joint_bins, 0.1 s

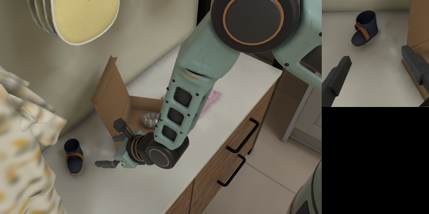R joints 31 56 5 113 14 -42 -10, 593 -326 104, 62 -48 -62, -60 -80 2, 79. Torso joints 74. Camera 530 159 819, -12 -65 -75, -98 19 -1

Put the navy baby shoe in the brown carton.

128 135 129 118 130 126 126 253 128
